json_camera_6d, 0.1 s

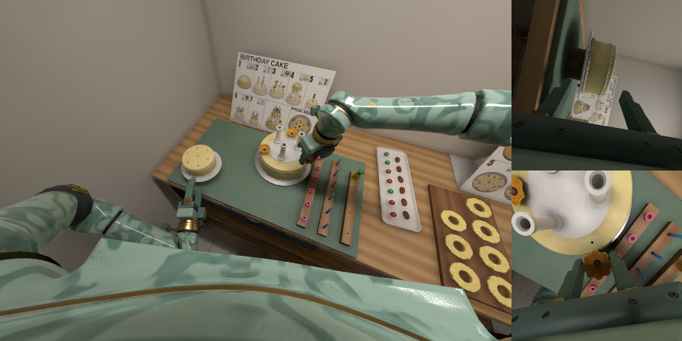R 178 -40 576, -6 43 90, 92 -33 22, 39. L -212 61 601, -4 -84 53, 0 -54 -84, 73. Base. Camera 615, 0 -54 -84
{"right": {"position": [0.178, -0.040, 0.576], "rotation": [-0.395, -0.838, 0.377, 0.917, -0.332, 0.223], "gripper": 0.039}, "left": {"position": [-0.212, 0.061, 0.601], "rotation": [-0.999, 0.030, -0.021, 0.002, -0.535, -0.845], "gripper": 0.073}, "base": [0.000, 0.000, 0.000]}

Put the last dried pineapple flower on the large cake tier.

{"right": {"position": [0.166, -0.054, 0.591], "rotation": [-0.375, -0.848, 0.374, 0.925, -0.316, 0.212], "gripper": 0.037}, "left": {"position": [-0.212, 0.061, 0.601], "rotation": [-0.999, 0.029, -0.021, 0.002, -0.534, -0.845], "gripper": 0.073}, "base": [0.000, 0.000, 0.000]}
